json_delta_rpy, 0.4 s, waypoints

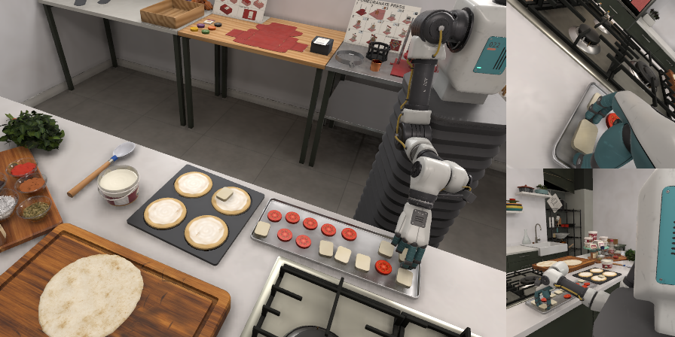R 530 -239 20, 0 0 -100, 97 -25 0, 54, tips 15 12 125, 24 81 126, 6 81 126, -10 41 66, -21 39 60. Base. Camera 1131 -634 758, -77 -3 -64, -10 99 6

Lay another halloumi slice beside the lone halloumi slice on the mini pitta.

{"arm": {"position": {"x": 0.9, "y": -1.2, "z": -1.0}, "thumb": {"thumb_x": -0.4, "thumb_y": -0.5, "thumb_z": 0.0}, "index": {"index_x": 0.0, "index_y": 0.2, "index_z": 0.0}, "middle": {"middle_x": 0.0, "middle_y": 0.1, "middle_z": 0.0}, "little": {"little_x": 0.2, "little_y": -0.1, "little_z": 0.1}}, "base": {"forward": 0.0, "left": -0.1, "turn_left": 0.0}}
